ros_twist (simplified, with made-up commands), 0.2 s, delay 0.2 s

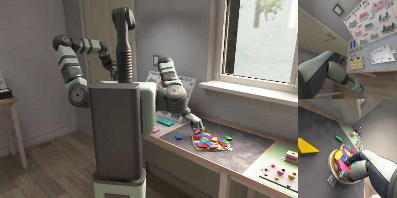R 396 -334 37, -12 -17 -98, -50 -84 21, 19, tips 13 22 104, 20 53 105, 6 54 106, -8 36 48. L 524 204 307, 0 0 -100, -100 0 0, 81, tips 13 10 103, 18 -89 104, 3 -89 105, -11 -90 102. Base. Camera -914 -262 661, 94 16 -31, 16 -99 -2

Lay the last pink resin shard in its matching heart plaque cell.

right_twist: {linear: {x: 0.003, y: 0.002, z: -0.008}, angular: {x: 0.00, y: 0.00, z: 0.00}}
right_gripper: {position: 0.004}
right_thumb: {thumb_x: 0.000, thumb_y: 0.000, thumb_z: 0.000}
right_index: {index_x: 0.000, index_y: 0.000, index_z: 0.000}
right_middle: {middle_x: 0.000, middle_y: 0.000, middle_z: 0.000}
right_ring: {ring_x: 0.000, ring_y: 0.000, ring_z: 0.000}
left_twist: {linear: {x: 0.000, y: 0.000, z: 0.000}, angular: {x: 0.00, y: 0.00, z: 0.00}}
left_gripper: {position: 0.081}
left_thumb: {thumb_x: 0.000, thumb_y: 0.000, thumb_z: 0.000}
left_index: {index_x: 0.000, index_y: 0.000, index_z: 0.000}
left_middle: {middle_x: 0.000, middle_y: 0.000, middle_z: 0.000}
left_ring: {ring_x: 0.000, ring_y: 0.000, ring_z: 0.000}
cmd_vel: {linear: {x: 0.000, y: 0.000}, angular: {z: 0.00}}
